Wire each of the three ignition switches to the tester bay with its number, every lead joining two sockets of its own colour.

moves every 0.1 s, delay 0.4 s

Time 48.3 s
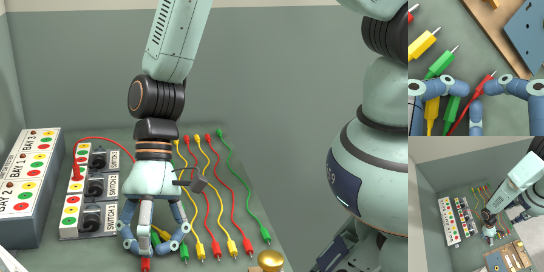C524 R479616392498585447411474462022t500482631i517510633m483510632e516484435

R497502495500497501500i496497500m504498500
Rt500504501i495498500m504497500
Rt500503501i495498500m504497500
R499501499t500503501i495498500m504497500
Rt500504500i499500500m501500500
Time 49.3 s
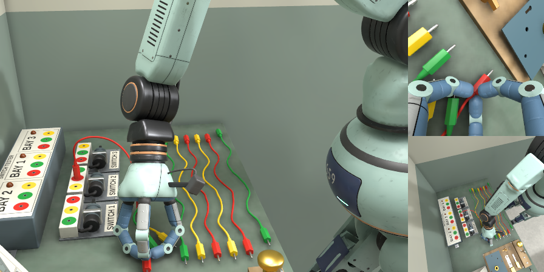C524 R479616390500585447413474458008t500488633i510506633m489507634e515485435

R500480500t500503498i497498498m505496496
R500488500t500504498i497498498
Ri496498498m506496496
Rt500504498
hold
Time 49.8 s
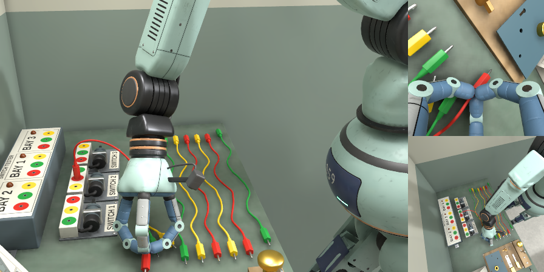C524 R478611390500585447413473458002t500489631i506503630m492505632e519481435

hold
R496492501503497501500t500505497i496498498
R491484502507495503500
R488477502510494504500
R486472503512492505500
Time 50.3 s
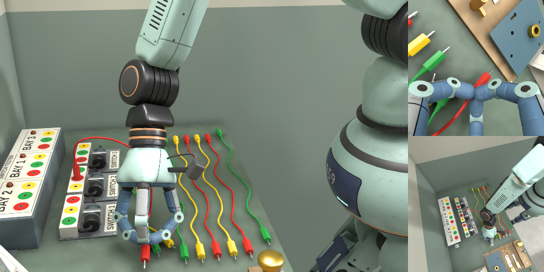C524 R479609390500585447413473458001t500490632i505503630m492505632e519480435

R485470503513491506500
R484469504514491507500m507495495
R483471504514491506500
R482474505514491506500
R479478505515491506500
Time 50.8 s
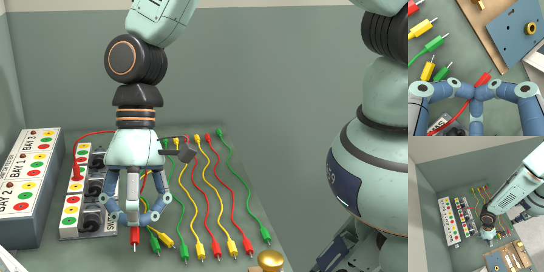C524 R473598392499592461421475444001t500490632i505503630m492505632e526473434

R477482506515491507500
R476488507514491507500t500506496i495497497m508495494
R475491507514491506500i494497496m509494493
R474492507514491506500i495497497m508495494
R474494507514492507500t500507496i494497496m509494493
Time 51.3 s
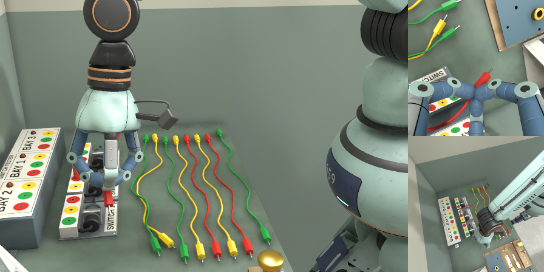C524 R462584395491599486435484426001t500490632i505503630m492505632e531470431

R473496508514491507500t500506496i495497497m508495494
R473500508514491506500t500507496i494497496m509494493
R473503508514491507500t500508495i493496495m510494492
R473505508514491507500
R475503509514492507500m510493492
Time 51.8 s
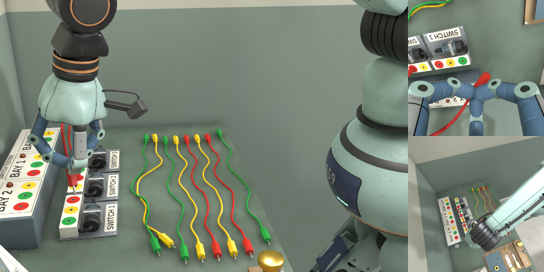C524 R446579400477597511451499413001t500490632i505503630m492505633e527475427

R477502510514492507500i492496495
R482504510512492505500
R487508510510493504500
R493515507506496503500t500507496i494496496m509494493
R497519504503498502500t500506496i495497497m508495494
